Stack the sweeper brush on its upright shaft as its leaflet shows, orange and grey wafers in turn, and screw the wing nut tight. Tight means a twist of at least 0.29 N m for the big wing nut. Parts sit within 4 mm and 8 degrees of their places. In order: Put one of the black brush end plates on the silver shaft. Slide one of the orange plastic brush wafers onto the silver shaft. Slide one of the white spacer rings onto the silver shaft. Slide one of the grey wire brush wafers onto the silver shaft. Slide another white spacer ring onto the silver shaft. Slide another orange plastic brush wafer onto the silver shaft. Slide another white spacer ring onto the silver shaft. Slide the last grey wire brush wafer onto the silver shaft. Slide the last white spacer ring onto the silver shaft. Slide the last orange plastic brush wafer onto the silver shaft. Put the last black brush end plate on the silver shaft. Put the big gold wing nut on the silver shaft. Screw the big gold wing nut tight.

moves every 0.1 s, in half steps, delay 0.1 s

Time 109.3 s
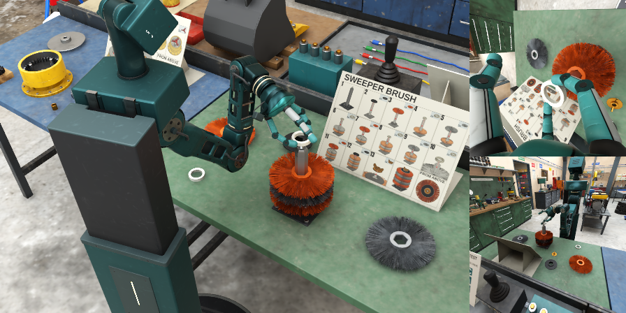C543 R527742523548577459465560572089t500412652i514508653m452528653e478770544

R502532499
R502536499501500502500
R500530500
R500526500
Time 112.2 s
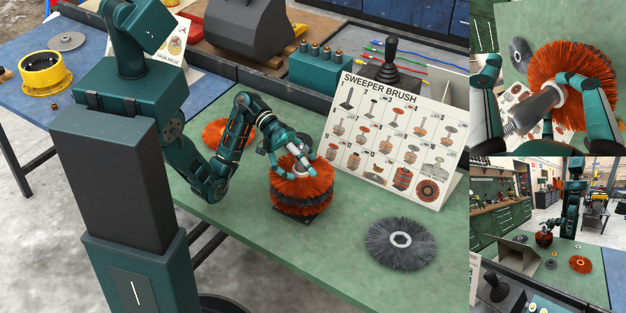C543 R527771523548578459465559572113t500413652i520512652m427542652e462784526

R484488510t500516501m508495500
R468474517t500520500m510494500
R454462526t500518500m510494500
R447454531t500515500m510494500
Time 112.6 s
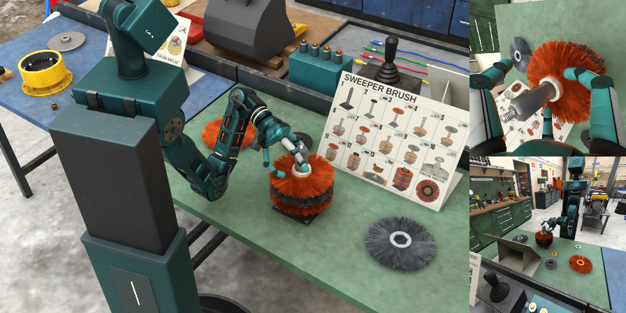C543 R523767525548578459465559572105t500432653i535520652m436537653e462784528

R452452527500504506500t500512500m510494500
R467450520499506511500t500510500m510494500
R492442513499504515500t500508500m510494500
R516434509498502518500t500507500m510494500
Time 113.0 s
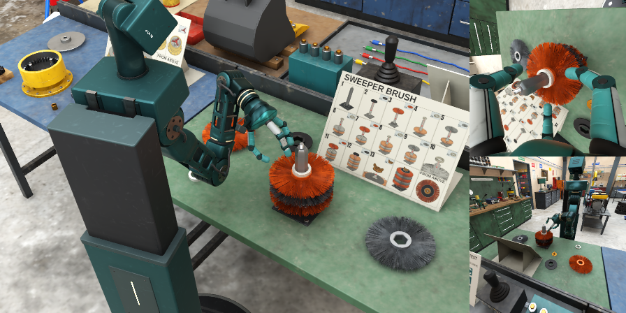C543 R514756531543580458464558573087t500447653i536521652m448530653e464779539

R544430506496500520500t500509500m510494500
R571432503496496520500t500505500m510494500
R601440498498492524500t500505500m504498500
R619452491498488526500t500503500m504497500
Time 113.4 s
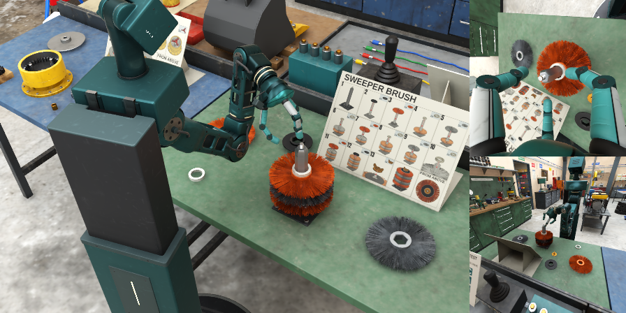C543 R525742532531585457454553571072t500455653i536521652m460523653e479765550

R631472483499486530500t500504499i496498499m504498499
R637490475502486531500t500510498i488493497m513493497
R637508468505484534500t500502500i499499501m502499500
R633524463508484535500t500498501i504502502
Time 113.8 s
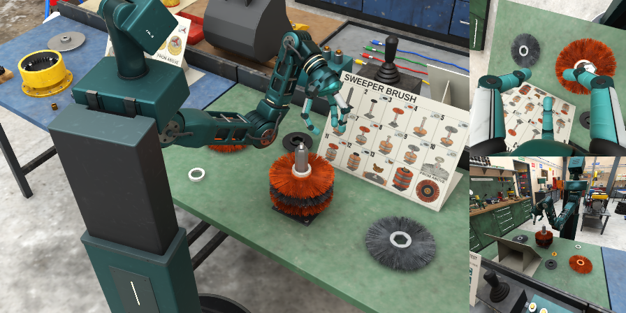C543 R552737528513590459437540566056t500463652i530517651m468519651e500749545

R623538456512484534500t500495501i507504502
R610550450517482530500
R594568441520480523500
R578584431522478516500
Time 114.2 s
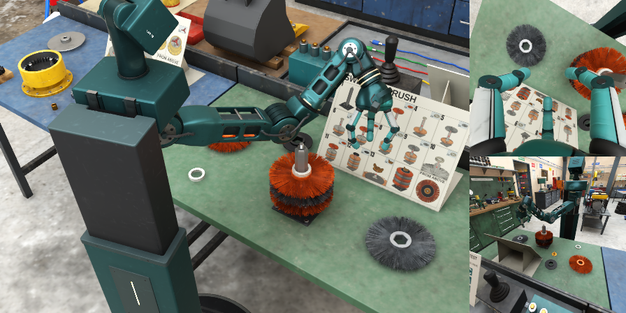C543 R576745518493594467422516560066t500458653i536521653m464521653e515734532

R562600428524478509500
R552608428525478504500
R540616430525478498500
R531618428523478494500
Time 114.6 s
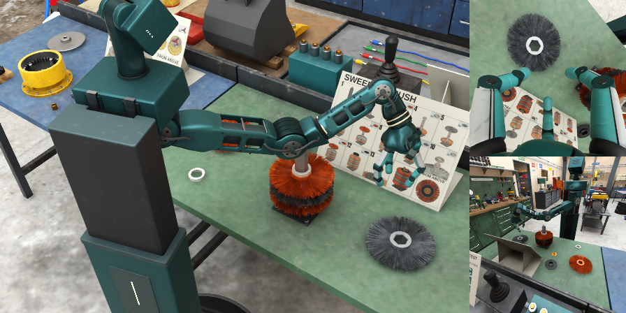C543 R589766503490598481412500548066t500458653i536521653m464521653e519735516

R523618431524480490500
R516610435523482488500
R509588451518488490500
R504560467512492492500
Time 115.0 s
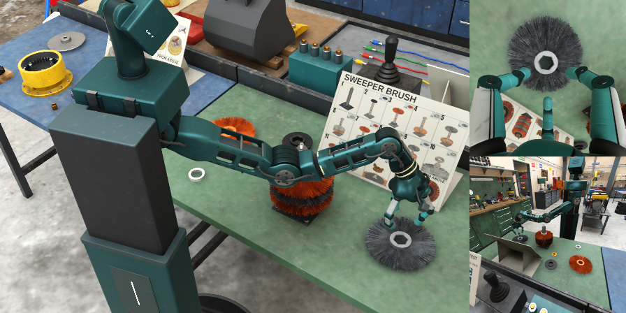C543 R594789489497600496406498535067t500458653i536521653m464521653e515745501

R501530485506496494500
R499512496
hold
hold
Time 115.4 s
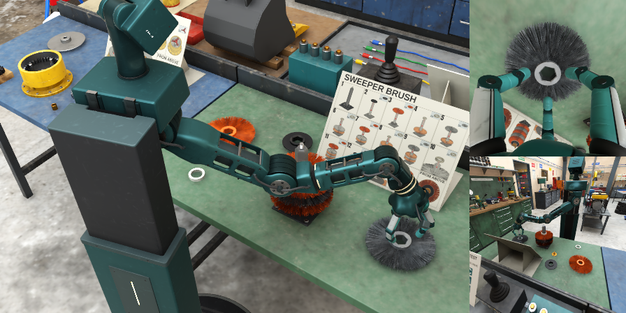C543 R594795486500600500406500533067t500458653i536521653m464521653e513749497

hold
hold
R498500501
hold
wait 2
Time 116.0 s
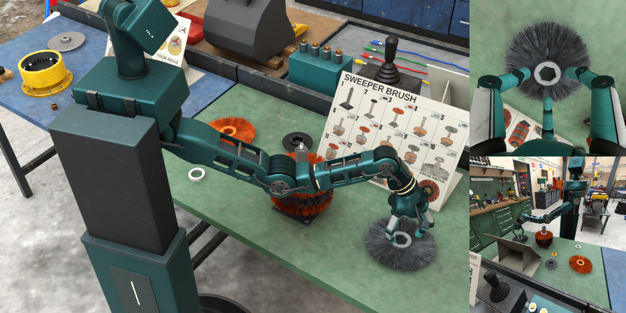C543 R594795486500600500406500533067t500458653i536521653m464521653e513750497

R500514500
R500528500
R498536501
R500534500
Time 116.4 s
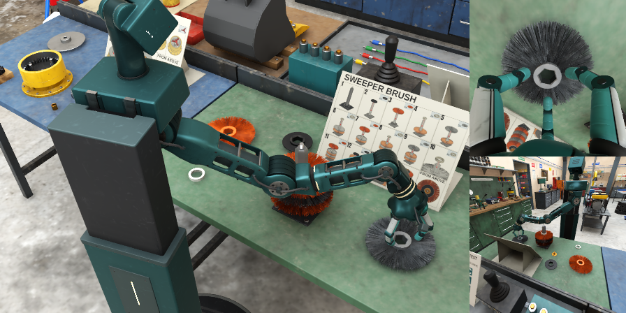C543 R594799486500600500406500533067t500458653i536521653m464521653e512750497

R501524502
R501514502
R500508500
hold
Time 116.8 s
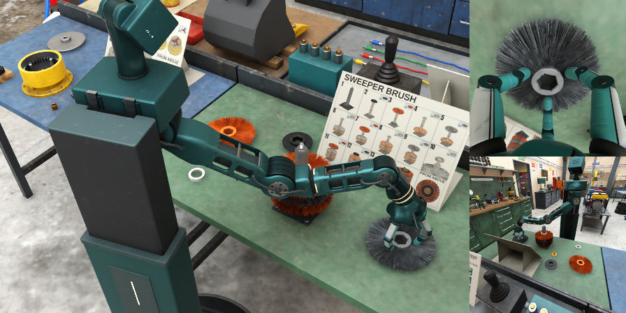C543 R594803486500600500406500533066t500458653i536521653m464521652e512751497

hold
Rt500505500i495497500m504498500
hold
Rt500505500m504498500
Rt500505500i495497500m504498500
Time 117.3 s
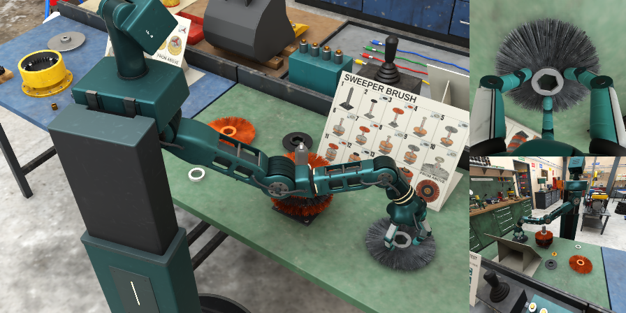C543 R594803486500600500406500533060t500462653i533519653m466520652e512751497

Rt500505500i495497500m504498500
Rt500505500m504498500
Rt500501500i499499500m501500500
Rt500513496i484491494m516491495
Rt500526489i469482484m530482485
Rt500534483i460477474m540477475
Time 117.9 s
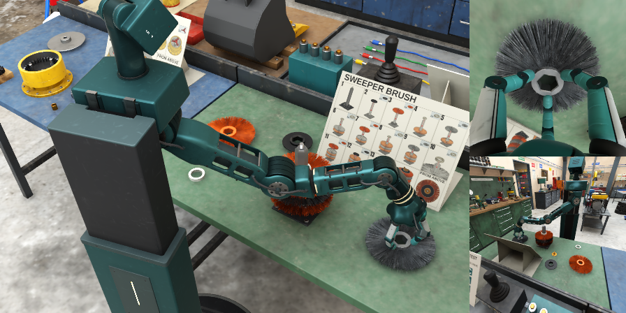C543 R594803486500600500406500533050t500467653i528516652m470517652e512751497

hold
R498508501501500502500t500523488i467481478m533481479
Ri466480477m534480478
Rt500525487i465480476
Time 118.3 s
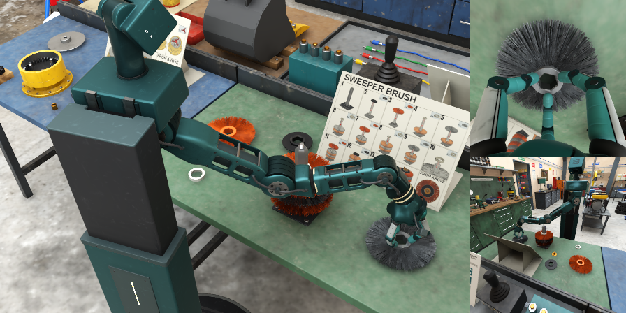C543 R594802486500600500406500533040t500474650i525514651m474515651e512751497

hold
R498506501
R498500501e498492501
R498488501e498480501
R498472501m535480477e500468500
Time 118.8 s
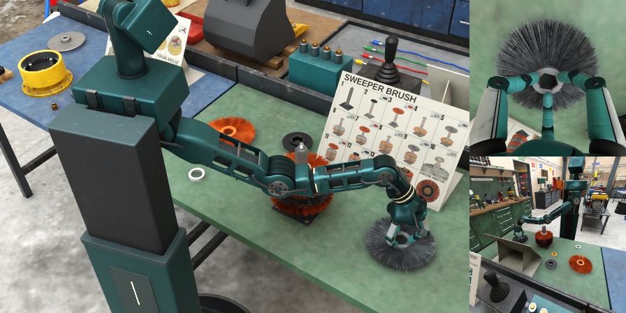C543 R594802486500600500406500533040t500474650i525514651m474515651e512751497

R500454500e502460499
R500444500e502456499
R500440500e502454499
R500444500e502454499
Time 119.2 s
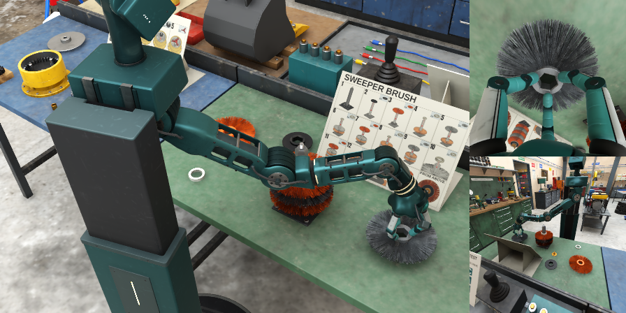C543 R594793486500600500406500533040t500474650i525514651m474515651e512743497

R500450500e502456499
R500454500e500458500
R500456500e500458500
R500456500e500458500
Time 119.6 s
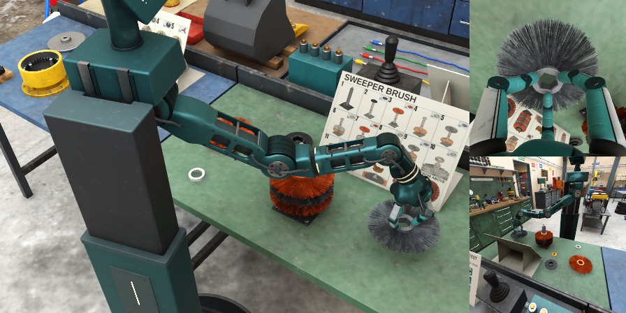C543 R594783486500600500406500533040t500474650i525514651m474515651e512734497

R498458501e500460500
R498456501e500458500
R498454501e500456500
R500452500e500456500
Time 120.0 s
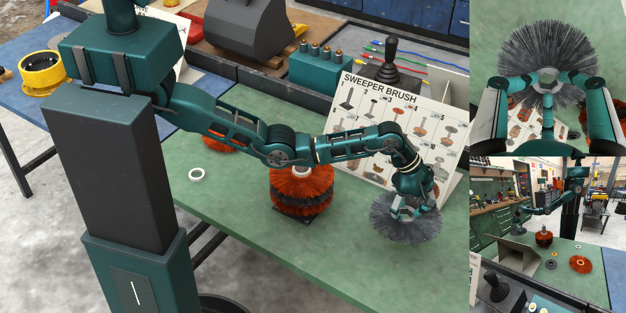C543 R594775486500600500406500533040t500474650i525514651m474515651e512725497

R500456500e500458500
R500456500e500458500
R498458501e500460500
R498458501e500460500
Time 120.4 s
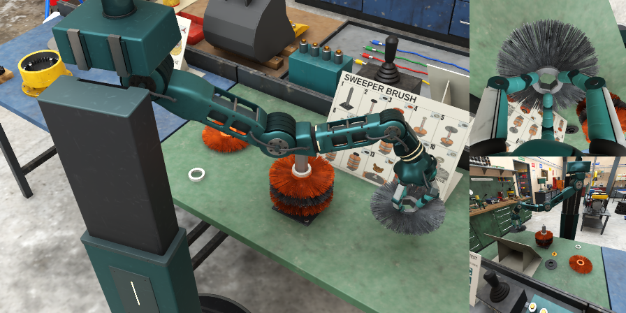C543 R594766486500600500406500533040t500474650i525514651m474515651e512716497

R498456501e500460500
R500456500e500460500
R500458500e500460500
R498458501e500460500
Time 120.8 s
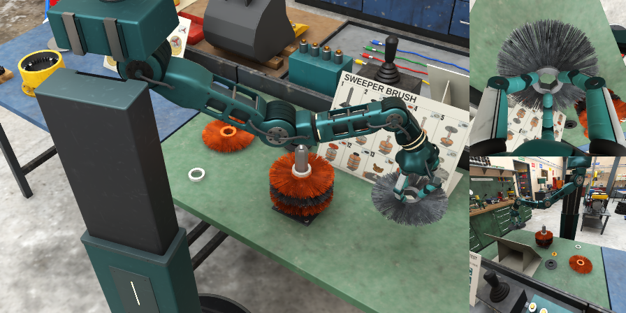C543 R594757486500600500406500533040t500474650i525514651m474515651e512707497

R498456501e500460500
R497460499e499460498
R497468499e499460498
R498480501e500472500
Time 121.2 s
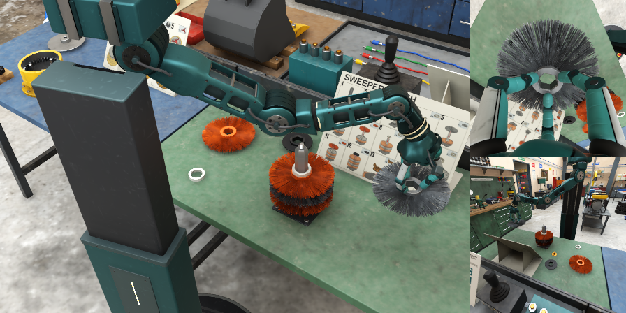C543 R594749486500600500406500533040t500474650i525514651m474515651e512699497

R498490501e500488500
hold
hold
R486488515
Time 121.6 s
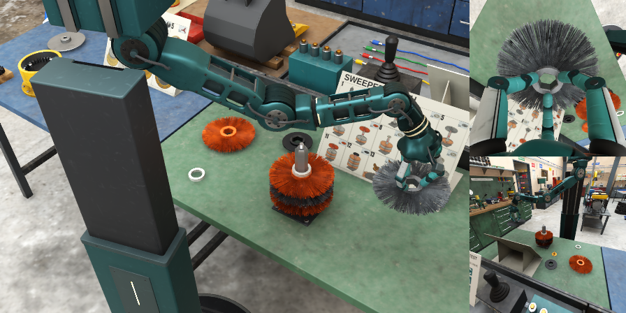C543 R594748486500600500406500533040t500474650i525514651m474515651e512695497

R467482532502502499500
R439474557502506499500
R417466572499508498500
R400462580
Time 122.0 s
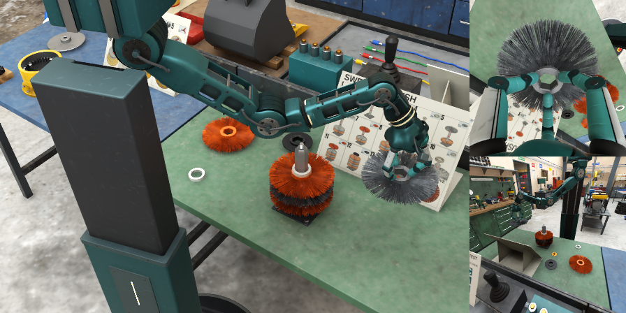C543 R586744494501600501407500536040t500474650i525514651m474515651e506703501

R393462578501506502500
R390462575501506502500
R389466571501504502500
R385474566499504503500
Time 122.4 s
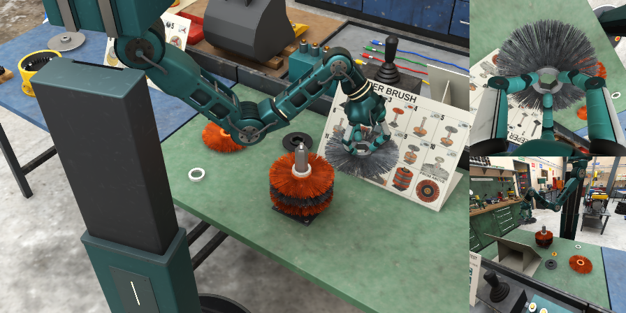C543 R563736511502600500408502539040t500474650i525514651m474515651e493715509

R382484563
R385500558
R396516548
R420520533
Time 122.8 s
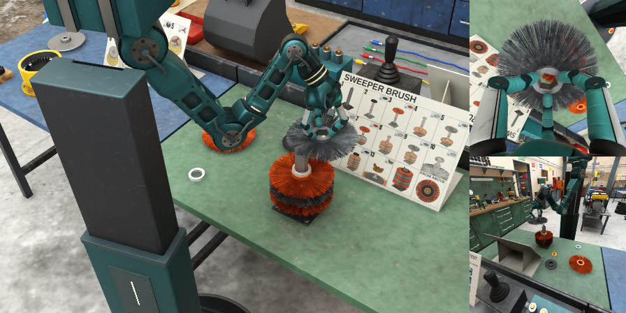C543 R539735524502600500409502541040t500474650i525514651m474515651e480723516

R446518520
R473510509
hold
R501498502
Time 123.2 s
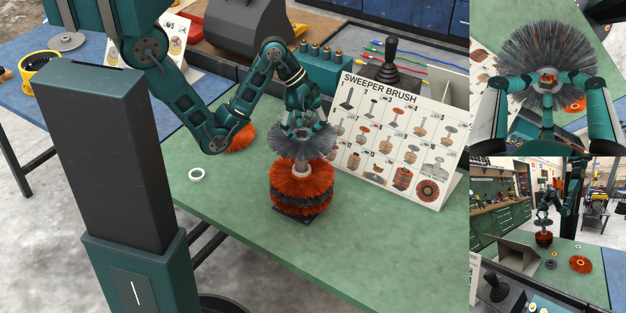C543 R529738528501600500409501541040t500474650i525514651m474515651e470728516

hold
R498500501
R498514501503498501500
R498530501
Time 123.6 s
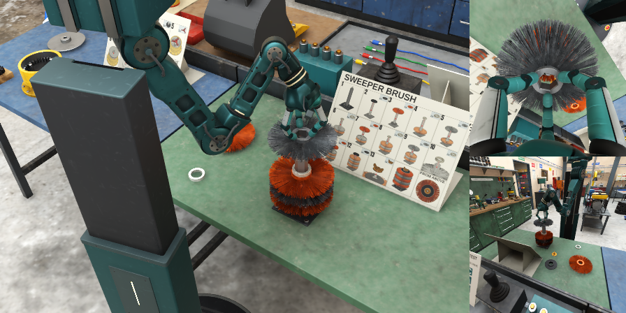C543 R529739528501600500409501540040t500474650i525514651m474515651e470728516

R497534499
R497530499
R498526501
R498528501
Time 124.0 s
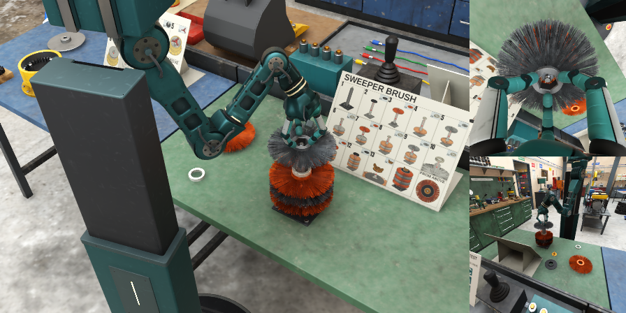C543 R529746528500600501408500540040t500474650i525514651m474515651e466730514

R499542503
R501556502
R501558502
R499552503
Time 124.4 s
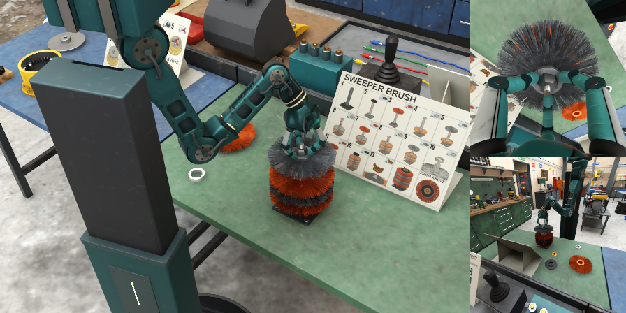C543 R529757528500600501408500540040t500473650i525514651m474515651e461731512

R499538503
R499522503
R499508503
hold
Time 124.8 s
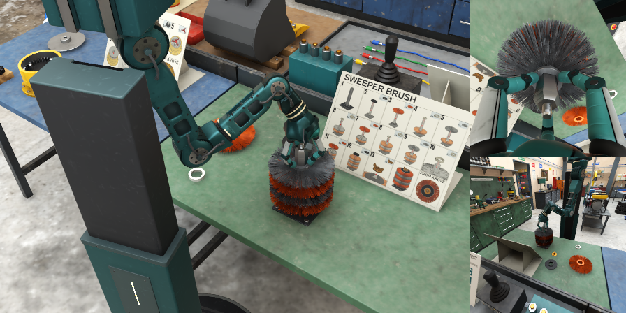C543 R529764528500600501408500540040t500473650i525514651m474515651e457732511

R501498502
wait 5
R500500500500500500500
Rt500519491i471484483m529483484
Rt500503498i490494495m511494495
Rt500488502i508505501m494504501
Rt500484502i512507501m489506501
R500500500t500482503i514508502m487507502
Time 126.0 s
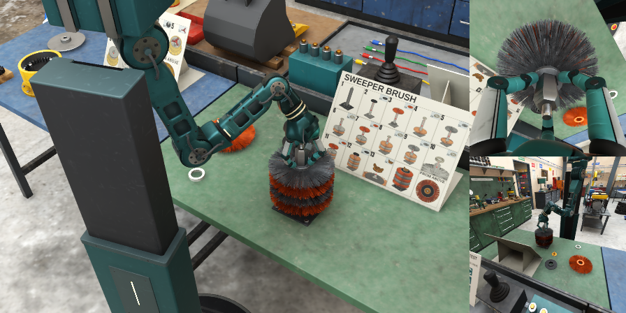C543 R529764528500600500408500540041t500472650i525514651m474515651e457732510

Rt500492501i508505501m492504501
Rt500499500i502501500m498501500
hold
hold
R500478500t500502500i499499500m501499500
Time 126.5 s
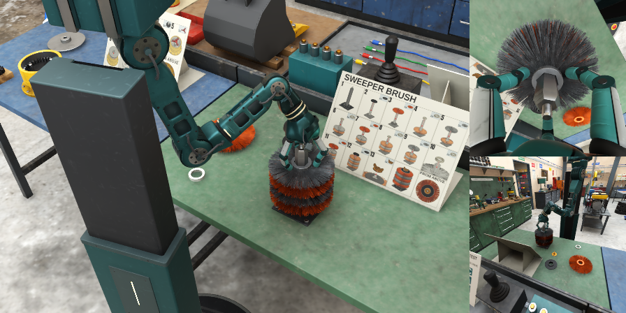C543 R529764528500600500408500540068t500457652i537521652m463521652e457732510

R501452502t500504499i495497499m505497499
R501426502t500501500i499500500m501499500
R499412503500498500500
R492426509494490496500
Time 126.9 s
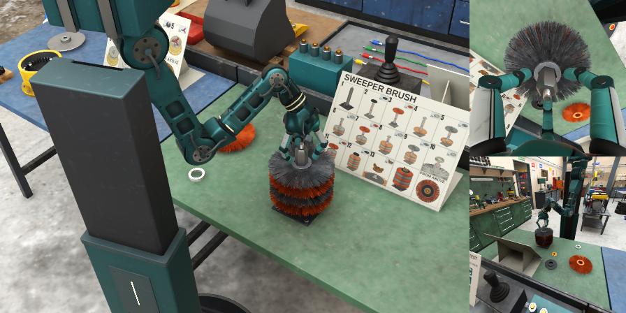C543 R529755528501600501408500540062t500460652i534519652m466519652e461731512

R487450519490482491500
R475470534488478489500
R459486548489476491500
R440510554490474495500
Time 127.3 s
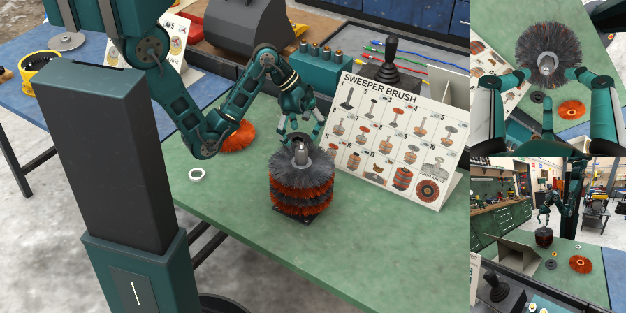C543 R527743532507600495405508529064t500459652i535520652m465520652e463730516

R424532557489472498500
R413552555490472501500
R405566549493474504500
R403574543494474506500
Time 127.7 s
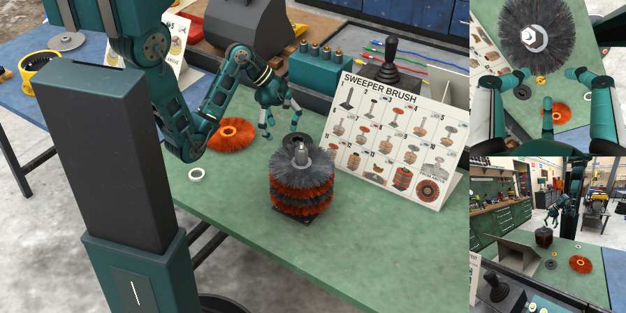C543 R511749544511599489401512509064t500459652i535520652m465520652e451733514

R402578542496474508500
R403580539500474506500
R402580535503474508500
R401580533503474509500
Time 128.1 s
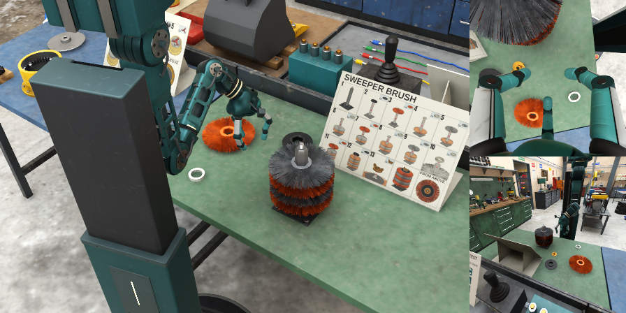C543 R491765553510599487401509489064t500459652i535520652m465520652e440734504

R401582531505474509500
R400582530508474510500
R400580528510474511500
R403578524512474511500
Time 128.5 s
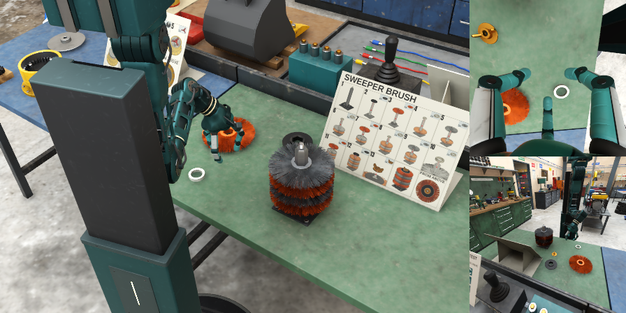C543 R469782560507599491405504470064t500459652i535520652m465520652e439734495

R408572521512476511500
R429556515510482509500
R453536510507488508500
R477518506
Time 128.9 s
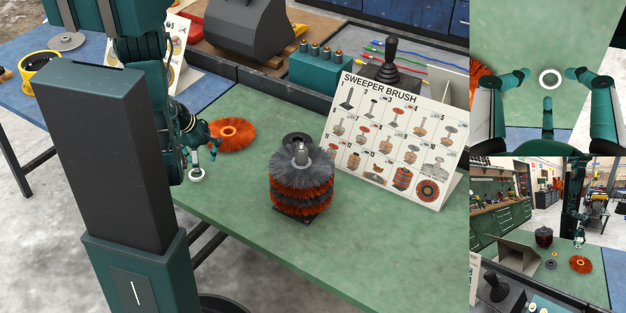C543 R451797565503600498411502454064t500459652i535520652m465520652e441734492

R492506503
hold
R500498500501500502500
hold
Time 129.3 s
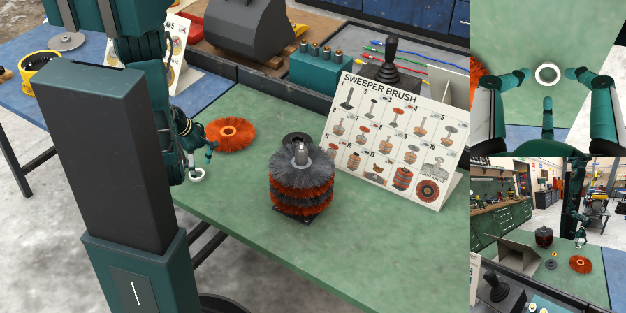C543 R447799565501600500412501452064t500459652i535520652m465520652e442734492

R500500500
R500504500
R500522500
R498540501
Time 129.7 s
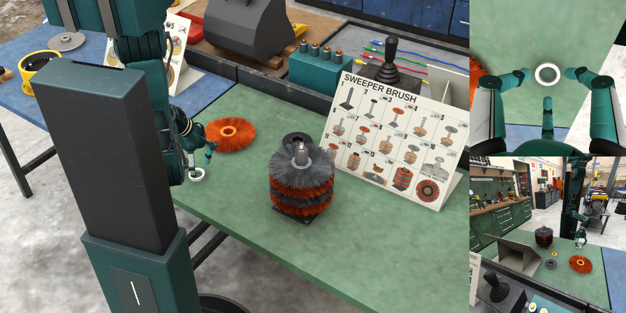C543 R447799565500600500413500451064t500459652i535520652m465520652e442734492

R498542501
R500530500
R500516500
hold
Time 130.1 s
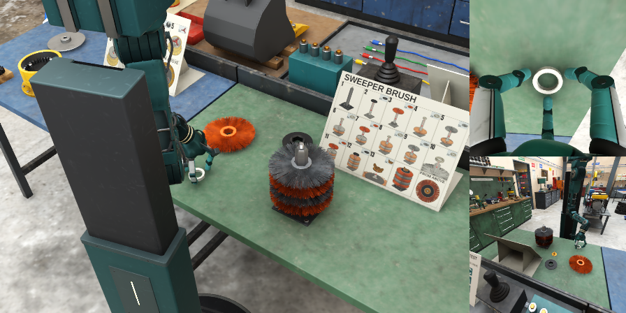C543 R447807565500600500413500452064t500459652i535520652m465520652e441734493

hold
hold
Rt500505500i496498500m504498500
hold
Rt500505500i496498500m504498500
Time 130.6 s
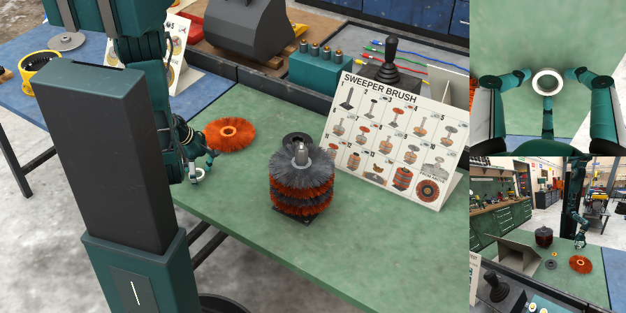C543 R447807565500600500413500452063t500460652i535520652m466520652e441734493

Rt500505500i496498500m504498500
Rt500505500i496498500m504498500
Rt500505500i496498500m504498500
Rt500499500i499500500m500500501
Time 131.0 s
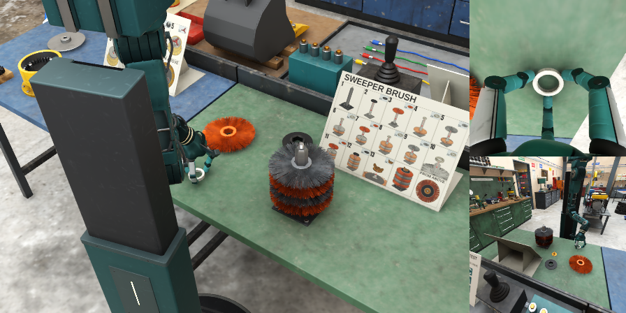C543 R447807565500600500413500452051t500467652i530517652m470517652e441734493

Rt500512496i485491494m515491494
R500500500498500501500t500524490i470483485m530483484
Rt500533484i461478475m539477474
Rt500532484
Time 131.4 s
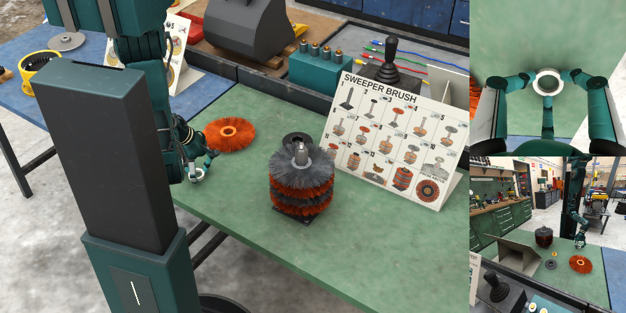C543 R447807565500600500413500452046t500469652i528516652m473516652e441734493

hold
hold
R500478500
R502456499500502500500
R514444497500510500500
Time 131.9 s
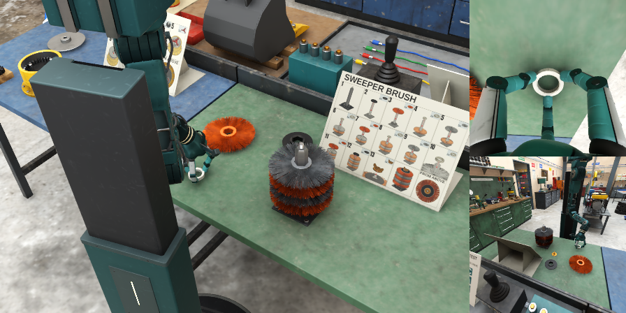C543 R447806565500600500413500451046t500470652i527516651m473516651e441734493

R532438494500518500500
R558428489502526499500
R580422486501532497500
R593420481499534496500
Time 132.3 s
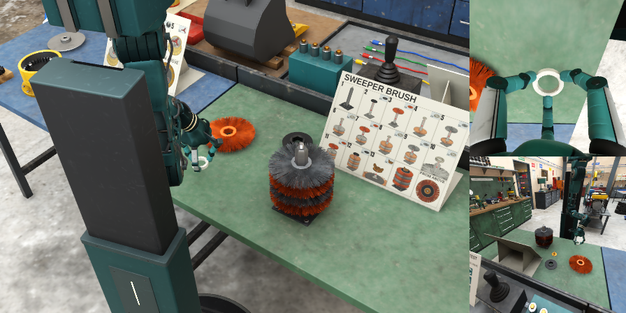C543 R454792564500600501407500463045t500470652i527516651m473516651e440734491

R598420477499534496500
R601420474499534498500
R602420472497534499500
R602422470497532499500
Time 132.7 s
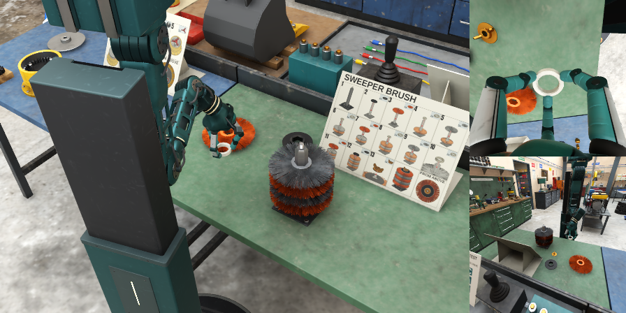C543 R474775559501600501401501487045t500470652i527516651m473516651e438734495

R600422466499530498500
R601422462499530498500
R600424458497530499500
R599424456499528496500
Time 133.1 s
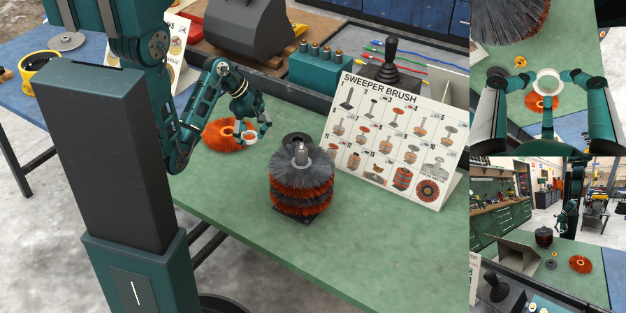C543 R496758552501600501400501510045t500470652i527516651m473516651e443734508

R598428452499526496500
R594438447499526498500
R585452444499524498500
R570474445499522498500
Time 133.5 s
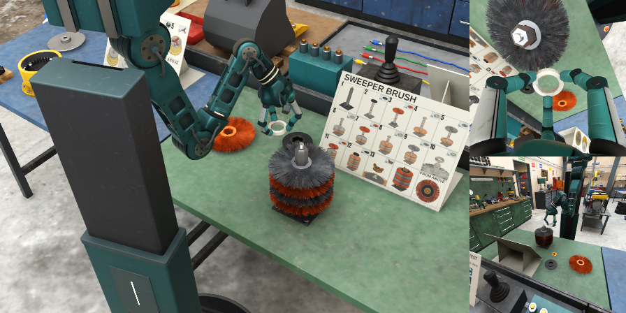C543 R516743541502600501405502530045t500470652i527516651m473516651e459731517

R554496448497518499500
R535512459498516501500
R519520470498512501500
R509514484
